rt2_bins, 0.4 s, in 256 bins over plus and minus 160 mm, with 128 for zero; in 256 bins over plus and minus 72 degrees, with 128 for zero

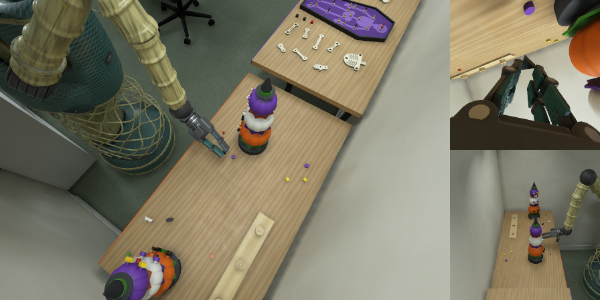R 739 -311 121, 78 -50 -37, 62 57 55, 21. Base. Camera 809 -649 947, -7 38 -92, 99 15 -1

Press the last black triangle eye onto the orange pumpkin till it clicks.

0 113 166 132 153 94 109 225 128 128 128
